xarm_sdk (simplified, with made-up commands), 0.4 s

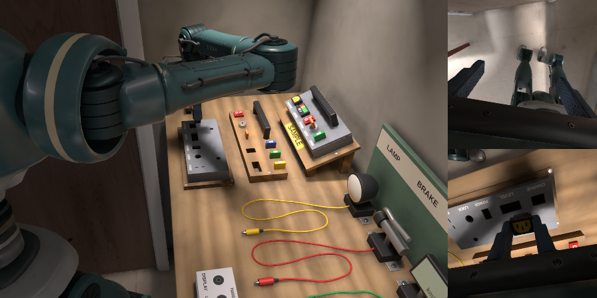R 473 -253 109, -1 -1 -100, 95 31 -1, 31. L 294 197 299, 0 0 -100, 0 -100 0, 110. Base. Camera -358 -491 650, 78 15 -61, 21 -98 2
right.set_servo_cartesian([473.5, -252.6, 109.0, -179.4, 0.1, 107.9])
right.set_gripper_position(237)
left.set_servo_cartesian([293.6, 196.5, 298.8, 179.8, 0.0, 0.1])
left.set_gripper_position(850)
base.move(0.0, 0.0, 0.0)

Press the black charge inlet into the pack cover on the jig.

right.set_servo_cartesian([473.0, -252.9, 109.2, -179.9, 0.2, 107.9])
right.set_gripper_position(1)
left.set_servo_cartesian([293.2, 196.2, 299.0, 179.9, 0.0, 0.1])
base.move(15.6, -2.4, 3.9)
